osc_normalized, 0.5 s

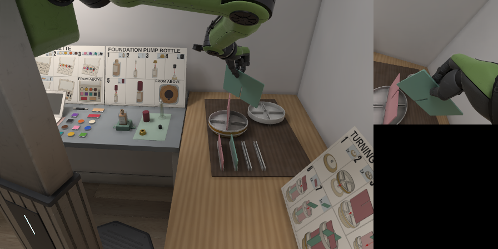R 457 -434 306, 28 -16 -95, 91 -26 32, 0, tips 15 39 124, 24 54 125, 6 52 125, -10 43 56. Base. Camera -426 -605 670, 77 32 -55, 39 -92 0

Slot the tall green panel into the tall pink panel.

[0.186, 0.164, 0.016, -0.125, 0.271, 0.440, 1.00, 0.000, 0.000, 0.000, 0.000, 0.000, 0.000, 0.000, 0.000, 0.000, 0.000, 0.000, 0.000, 0.000, 0.000, 0.000]
